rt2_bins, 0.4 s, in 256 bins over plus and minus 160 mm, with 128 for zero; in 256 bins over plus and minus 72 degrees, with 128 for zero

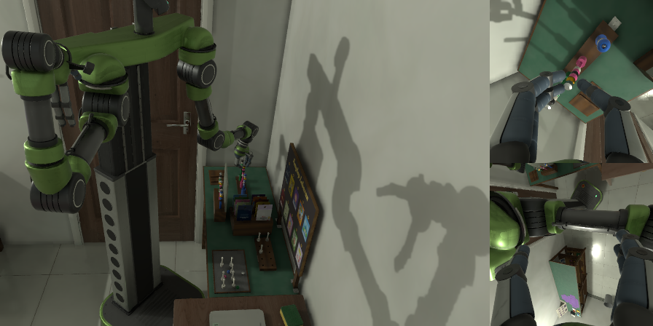R 188 -403 1703, -23 36 -90, 56 -71 -42, 126, tips 0 -75 146, 12 74 147, -12 74 147. L 90 652 890, 6 24 -97, -28 -93 -25, 17, tips 0 17 145, 12 -17 147, -12 -16 147. Base. Camera 1021 -940 2165, -42 71 -56, 83 55 9

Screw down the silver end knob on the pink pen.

0 128 128 128 128 128 128 0 128 128 128 128 128 128 128 128 128 131 130 128 128 127 213 220 128 128 128 128 128 128 128 128 128 128 128 128
